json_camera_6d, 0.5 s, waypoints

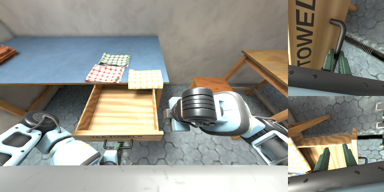R 109 98 423, -9 36 93, 1 93 -36, 34. L -133 265 496, 0 -14 99, 1 99 14, 12. Base. Head 0 52. Camera 1251, 0 -62 -78
{"right": {"position": [0.109, 0.098, 0.423], "rotation": [0.996, 0.027, 0.087, 0.006, 0.934, -0.358], "gripper": 0.034}, "left": {"position": [-0.133, 0.265, 0.496], "rotation": [1.000, -0.013, -0.004, 0.014, 0.990, 0.143], "gripper": 0.012}, "base": [0.000, 0.000, 0.000], "head": [-0.001, 0.902]}

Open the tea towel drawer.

{"right": {"position": [0.108, 0.098, 0.422], "rotation": [0.996, 0.027, 0.087, 0.006, 0.934, -0.357], "gripper": 0.034}, "left": {"position": [-0.133, 0.270, 0.492], "rotation": [1.000, -0.011, -0.005, 0.012, 0.991, 0.133], "gripper": 0.000}, "base": [-0.010, 0.000, 0.000], "head": [-0.003, 0.900]}
